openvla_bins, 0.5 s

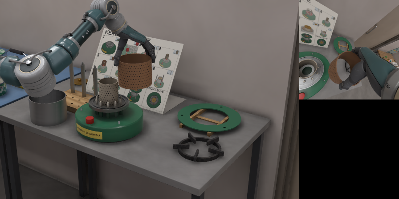R -56 -134 1635, 0 92 40, 89 -18 41, 96, tips 14 -16 121, 21 111 121, 4 110 123, -13 108 121, -28 104 102. Base. Camera 840, 1 -91 -40

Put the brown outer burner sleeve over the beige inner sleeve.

69 113 177 128 113 121 255 128 128 128 128 128 128 129 127 129 128 128 128 128 128 128 128 128 128
